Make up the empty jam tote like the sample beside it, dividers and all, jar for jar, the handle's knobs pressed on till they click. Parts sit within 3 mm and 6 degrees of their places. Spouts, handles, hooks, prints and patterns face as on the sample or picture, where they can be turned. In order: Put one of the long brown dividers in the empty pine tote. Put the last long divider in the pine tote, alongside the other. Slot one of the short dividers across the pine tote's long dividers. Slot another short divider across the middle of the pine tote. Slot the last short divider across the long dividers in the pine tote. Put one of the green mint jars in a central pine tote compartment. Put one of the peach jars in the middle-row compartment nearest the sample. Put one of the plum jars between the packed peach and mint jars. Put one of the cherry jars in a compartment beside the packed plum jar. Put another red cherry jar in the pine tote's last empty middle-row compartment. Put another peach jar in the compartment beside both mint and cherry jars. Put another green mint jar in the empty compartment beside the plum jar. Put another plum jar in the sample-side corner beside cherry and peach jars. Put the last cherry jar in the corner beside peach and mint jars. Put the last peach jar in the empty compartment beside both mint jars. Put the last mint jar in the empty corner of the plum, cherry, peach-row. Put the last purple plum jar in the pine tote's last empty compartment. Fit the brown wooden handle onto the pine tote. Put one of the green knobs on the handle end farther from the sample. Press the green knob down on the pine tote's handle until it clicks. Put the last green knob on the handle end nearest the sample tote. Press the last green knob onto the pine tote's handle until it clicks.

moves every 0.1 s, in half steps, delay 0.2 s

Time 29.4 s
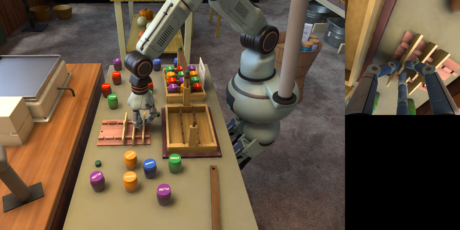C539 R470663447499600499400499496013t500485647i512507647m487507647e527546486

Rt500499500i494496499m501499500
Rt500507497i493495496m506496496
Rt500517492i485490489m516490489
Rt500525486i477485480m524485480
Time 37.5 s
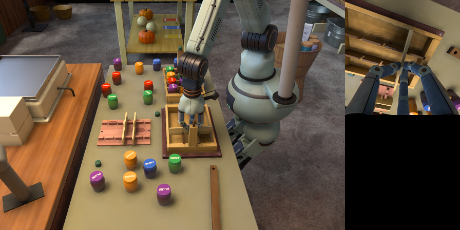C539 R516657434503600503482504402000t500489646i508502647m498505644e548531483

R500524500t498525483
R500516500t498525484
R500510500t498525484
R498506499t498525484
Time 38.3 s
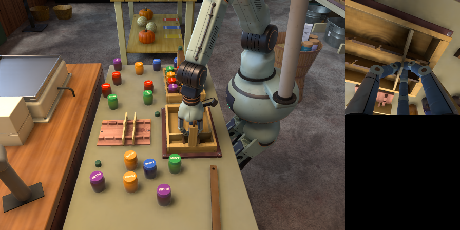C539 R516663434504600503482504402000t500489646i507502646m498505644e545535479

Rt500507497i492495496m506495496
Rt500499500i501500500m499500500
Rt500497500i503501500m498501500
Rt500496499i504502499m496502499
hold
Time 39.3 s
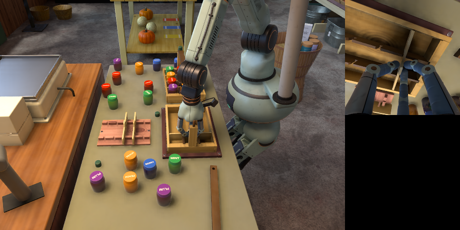C539 R516663434503600503482504402011t500484646i512506646m493508644e545535479

R486456503500494500500
R468444508500486500500t500500499
R442450515497478501500m499500500
R420466519497472501500t500499500
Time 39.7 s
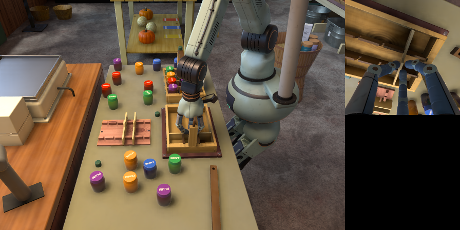C539 R515658434503600503484504401014t500485647i514507646m488508646e547532482

R409480521499468502500m499500500
R405490521499466502500
R404496523499466502500
R402502524499468502500
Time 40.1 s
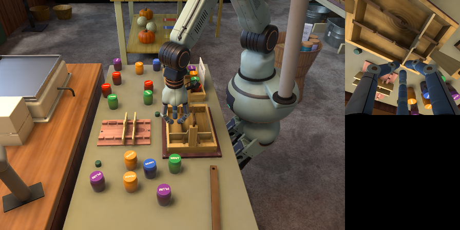C539 R499649438503600502504502400015t500484647i514507646m487508646e543532486

R405506524499468502500
R406508522498466503500
R416514519498466503500
R430522516498468503500
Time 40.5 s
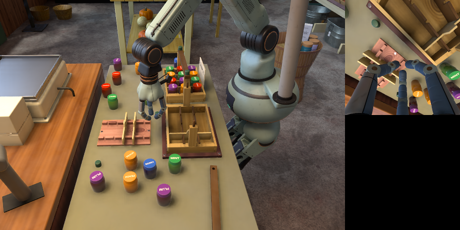C539 R478649443502600501528501404016t500484647i514507646m487508646e534539487

R453524512499474502500
R477522506499482502500
R493514500
hold
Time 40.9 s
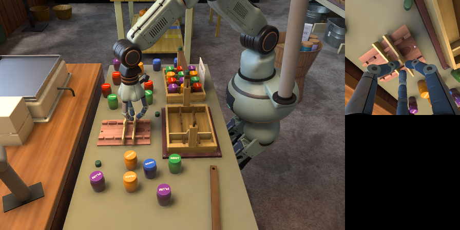C539 R462653447501600500550500413016t500484647i514507646m487508646e525547487

R500500500
hold
R500502500t500495500i504503501m495502501
R500508500
R500516500i503502500
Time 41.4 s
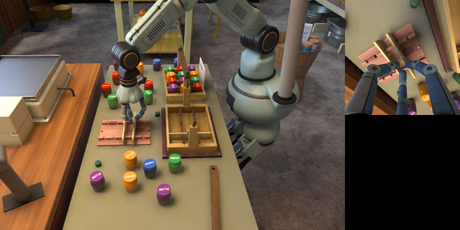C539 R461655447500600500553500415016t500484647i514507646m487508646e524548487

R500524500502500501500t500499500
R498530499
R501526498
R500518500
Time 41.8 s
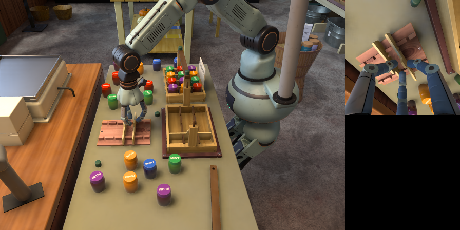C539 R461658447500600500553500415025t500479647i517510647m482510647e523550486

R500508500
R500502500
hold
hold
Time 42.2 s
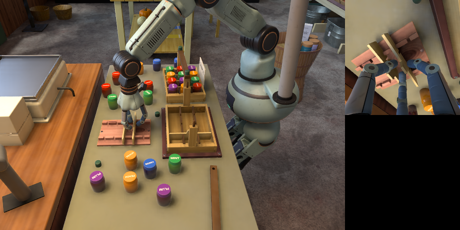C539 R461663447500600500553501415025t500479647i518510647m482510647e522552485

Rt500506500i496498500m505497500
hold
Rt500506500i496498500m505497500
Rt500506500i495498500m506497499
Rt500505500i496498500m506497499
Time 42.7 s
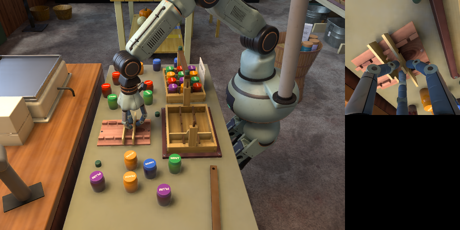C539 R461663447500600500553500415017t500485647i515508647m486508647e522552485

Rt500506500i495497500m505497500
Rt500506500i500499500m505497500
Rt500500499m505497499
Rt500505497i493496496m506497496
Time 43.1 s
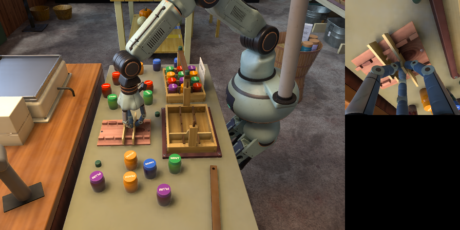C539 R461663447500600500553500415007t500490647i512507648m491505647e522552485

Rt500513492i480489488m515492489
Rt500521487i472484480m524487480
Rt500523486i470483477m527485478
Rt500522486m526486478
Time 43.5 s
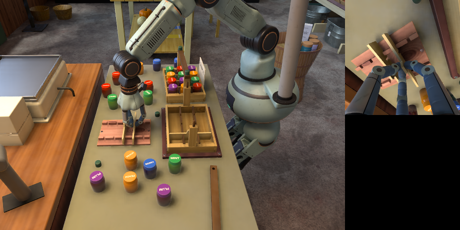C539 R461663447500600500553500415002t500493646i511506647m494503646e522552485

hold
hold
R500494500
R500484500
R500472500499506502500
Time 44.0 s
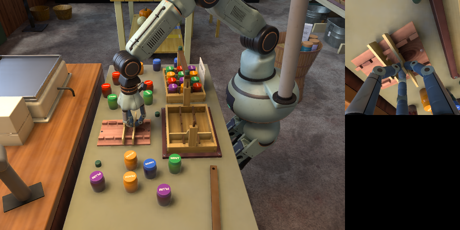C539 R461663447500600500553500415000t500494646i510507646m495503645e522552485

R503462499497516501500
R513456502498526499500
R524456504500534500500
R535462502500536500500
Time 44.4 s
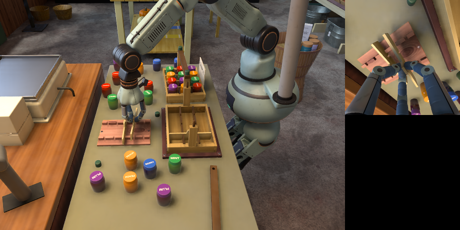C539 R462656446499600499545500411000t500494646i510507646m495503645e524549487

R544470503498538499500
R548478503498538499500
R551484503499536497500
R553490504499536497500
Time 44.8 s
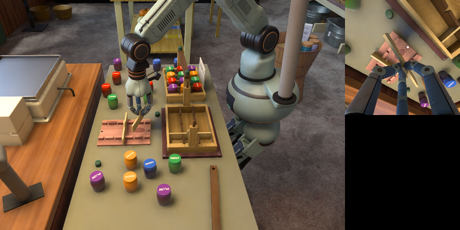C539 R470648447499600499519499402000t500494646i510507646m495503645e531541489

R553494504498538499500
R553494504498538499500
R555496503499538497500
R555500503499538497500
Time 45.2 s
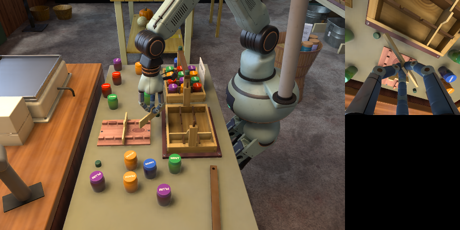C539 R481646448499600498491498400000t500494646i510507646m495503645e538534492

R555500503499538497500
R554500502498536499500
R553502504498536499500
R553504504499538497500
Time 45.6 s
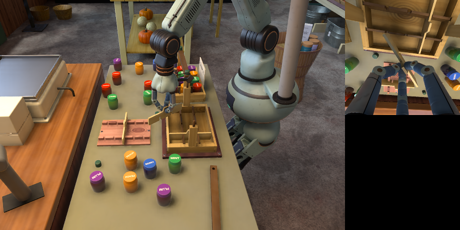C539 R494646448500600498463498407000t500494646i510507646m495503645e544529494

R553506504499538497500
R555508503498538499500
R551510503498536499500
R545516504498536496500
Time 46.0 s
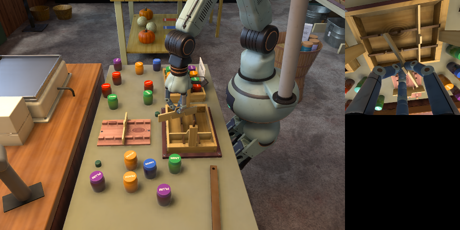C539 R505647449499600497438497422000t500494646i510507646m495503645e550525496

R537520503498536496500
R522518500499530497500
R510514499500520500500
R503508502500510500500
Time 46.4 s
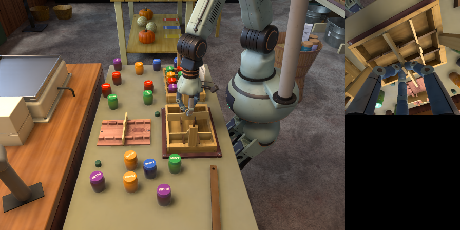C539 R515650450500600496419497441000t500494646i510507646m494503645e553523497

R502504501
hold
hold
hold
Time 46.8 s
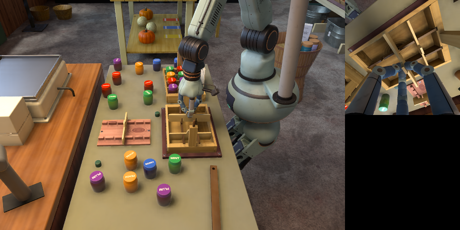C539 R515652450500600496415498447000t500494646i510507646m494503645e553524496

R500502500
R500506500500498500500
R500508500501496498500
R500510500
R500514500
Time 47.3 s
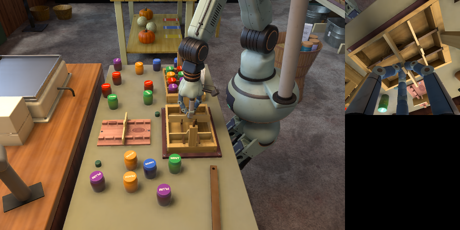C539 R515653450500600496416498446000t500494646i510507646m494503645e552524496

R500520500
R500526500
R500528500
R500528500
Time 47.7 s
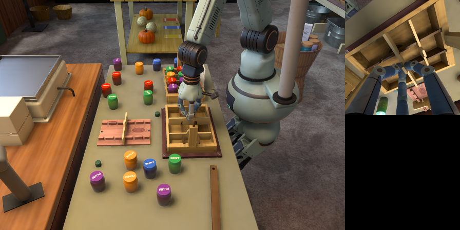C539 R515656450501600496416499445000t500494646i510507646m494503645e550525494

R500524500
R500518500
R500510500
R500504500
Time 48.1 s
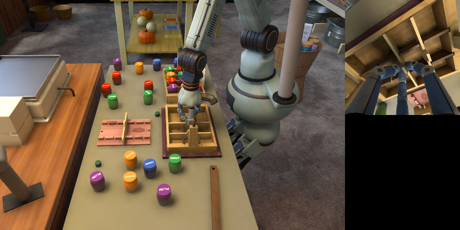C539 R515662450501600496416499445000t500494646i510507646m494503645e547528491

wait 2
Rt500511494i484490491m514492491
Rt500501500i499500500m501500500
Rt500498500i502501500m498501500
Rt500496499i503502499m497502499
Rt500494500i504502499m495503500
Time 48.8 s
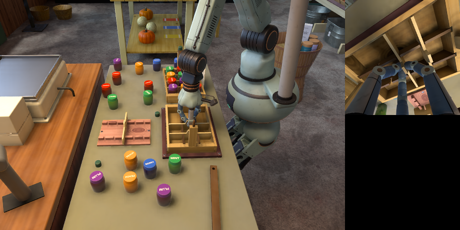C539 R515663450501600496416498445002t500493646i511507647m494503646e547529490

Rt500494500i504502499m495503500
Ri502500500m495503501
Rt500497500i499499500
R500492500
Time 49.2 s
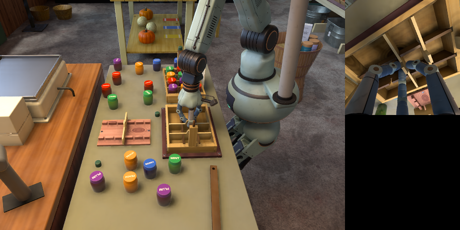C539 R515663450501600496416498445013t500487646i515509646m489506646e547529490

R500480500
R488462499500502500500i499499500
R471446500500508500500
R445448497500514500500
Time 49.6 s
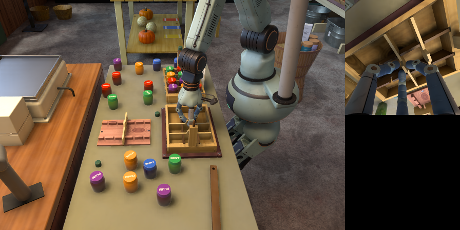C539 R515661450501600496416498445016t500484646i514509646m486507646e548528491

R417462495501518498500
R399476493503522499500
R392488493503524499500
R391496495502524501500
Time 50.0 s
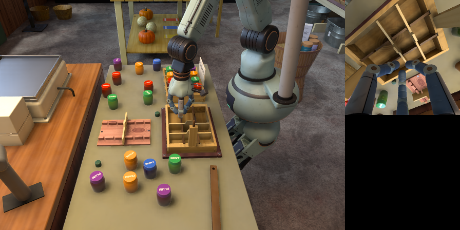C539 R504650449501600496412499453016t500484646i514508646m486507646e548527495

R391500495502524501500
R393504494502524501500
R395506493502524501500
R399512493501524503500
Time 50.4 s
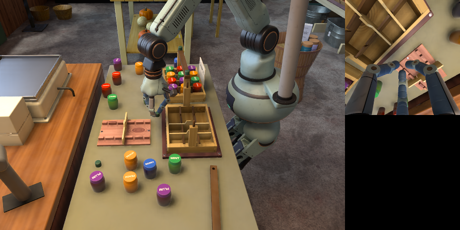C539 R480649448501600498404500470016t500484646i514508646m486507646e536535491

R411518494502524504500
R431522495502520501500
R459526497502516501500
R482520498501510503500
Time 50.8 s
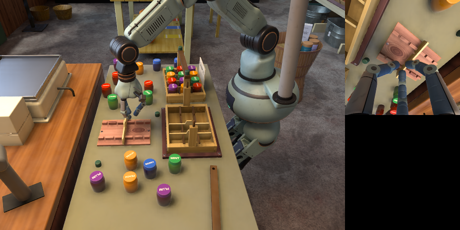C539 R458651447500600499401500488016t500484646i514508646m486507646e524549487

R494508498
hold
R500500500
hold
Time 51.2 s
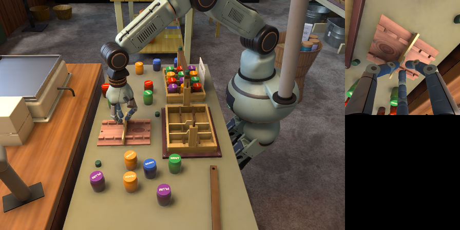C539 R452655446500600500400500496016t500484646i514508646m486507646e520555486

R500504500t500495500i504502500m496503500
R500512500
R500522500
R500530500
R500530500
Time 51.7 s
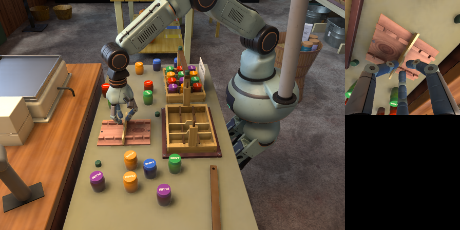C539 R452656446499600500400499496022t500481646i516509646m484509646e520555486

R500522500
R500512500
hold
hold
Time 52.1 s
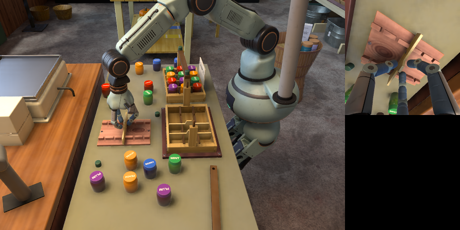C539 R452662446500600500400500496025t500479646i518510646m482510646e518558485

hold
Rt500504500i496498500m503498500
hold
Ri496498500m503498500
Rt500504500i496498500m504498500
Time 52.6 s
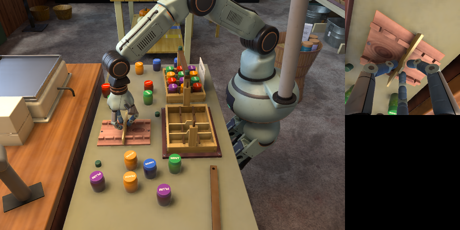C539 R452663446499600500400499496022t500481646i516509646m483509646e518558485

Ri496498500
Rt500504500i496498500m504498500
Rt500504500i496498500m504498500
Rt500504500i496497500m504498500
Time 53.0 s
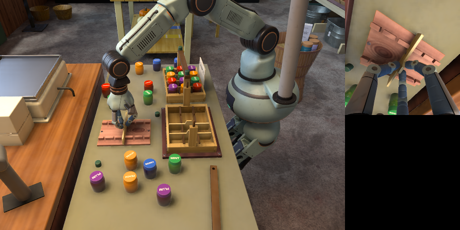C539 R452663446499600500400499496012t500486646i512507647m487507646e518558485

Rt500499500i496497500m504498500
Ri495496500m499500500
Rt500502500i498498499m501499500
Rt500511495i489493492m511493493
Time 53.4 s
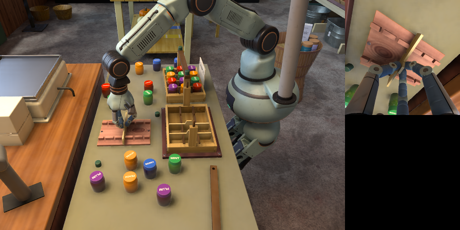C539 R452663446499600500400499496007t500486647i508505648m491506647e518558485

Rt500520490i480487484m521487485
Rt500524485i474483477m526484478
hold
hold
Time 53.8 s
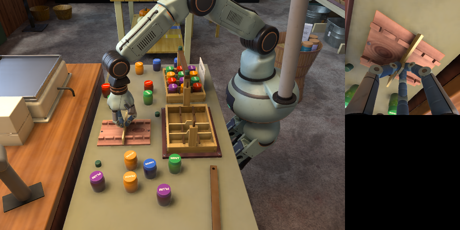C539 R452663446499600500400499496001t500489646i505504646m494504645e518558485

R500492500i476484479
R500482500
R503468499500494500500
R506456502500484500500
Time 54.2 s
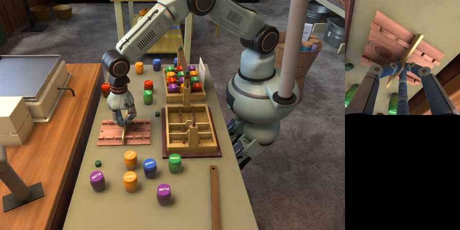C539 R452662446499600500400499496000t500489646i505504646m494504645e518558485

R518452505500474500500
R533454508500466500500
R546464511503464499500
R553474514503462499500
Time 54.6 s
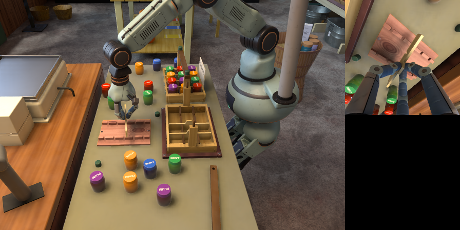C539 R455652447499600499402499482000t500489646i505504646m494504645e521552487

R558482514501462498500
R561486514501464498500
R561490514501464498500
R558492514501464498500
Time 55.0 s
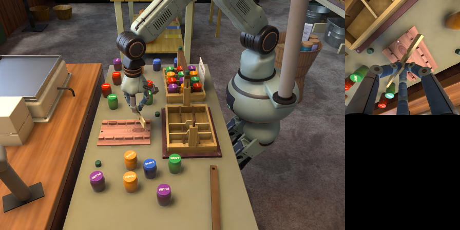C539 R467647450499600500411499454000t500489646i505504646m494504645e529542490

R559496515501462498500
R561498514501462498500i477483480
R561498514501464498500
R559500515501464498500
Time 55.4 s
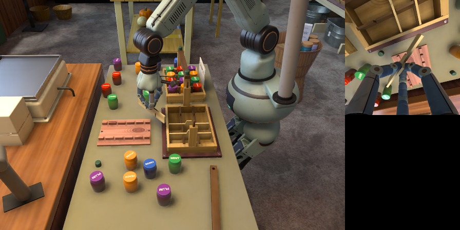C539 R480646453499600501427500431000t500489646i505504646m494504645e537534493

R559502515501462498500
R561502514501462498500
R562502515501464498500
R559504515501464498500
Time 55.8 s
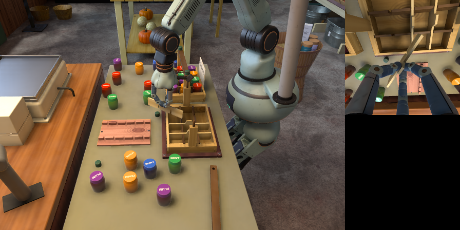C539 R493646456500600501450501414000t500489646i505504646m494504645e545528497

R559508515501462498500
R558512514501462498500
R553516511501464498500
R544518510501464498500
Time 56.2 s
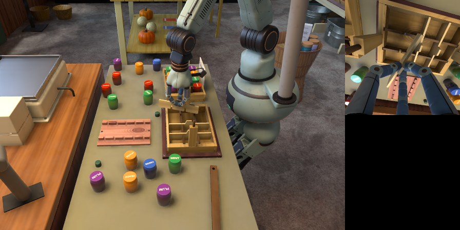C539 R507647460500600502476502403000t500489646i505504646m494504645e551523500

R526516508501472498500
R512514503500480500500
R504510501500490500500
hold
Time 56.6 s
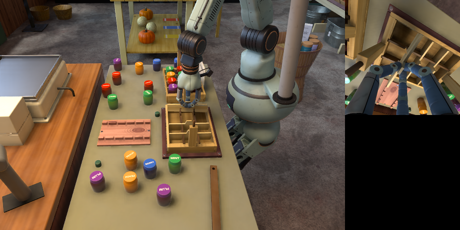C539 R514651461500600502500502400000t500489646i505504646m494504645e554522501

hold
hold
R500504500501500498500t500523485i478482480
R502508501
R501510503499498497500t500522487i475484478m524485480
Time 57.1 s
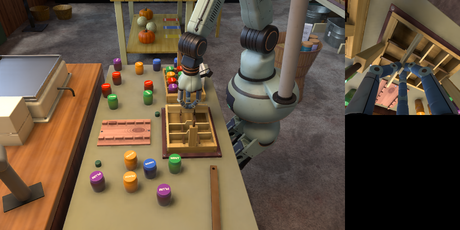C539 R515652461500600502502502400000t500489646i505504646m494504645e554522500

R499512502
R500514500500500500500
R500518500
R500524500t500522486
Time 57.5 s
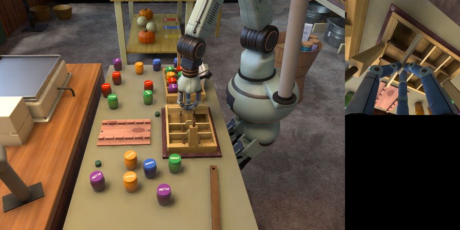C539 R515654462501600502503502400000t500489646i505504646m494504645e552523499

R500528500
R500528500
R500526500
R500518500
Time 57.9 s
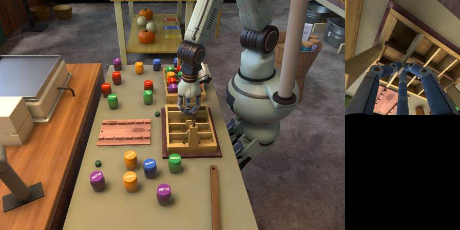C539 R515660462501600503503503400000t500489646i505504646m494504645e549525497

R500510500
R500504500
hold
hold
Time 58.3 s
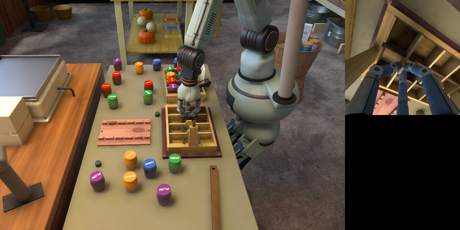C539 R515663462501600502503502400000t500489646i505504646m494505645e547527494

Rt500512494i486491490m513492491
Rt500499500i499500500m501500500
Rt500498500i502501500m498501500
Rt500496500i503502500m497502500
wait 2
Rt500501500i504502500m498501500
